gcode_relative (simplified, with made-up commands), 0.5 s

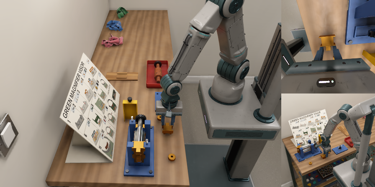R 354 182 889, 0 0 -100, 100 0 0, 30. Base. Camera 431 913 1684, 4 -76 -65, -100 -4 -2

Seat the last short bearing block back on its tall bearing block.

G91 G1 X0.4 Y0.8 Z-0.6 A0.0 B0.0 C0.0 S0.5
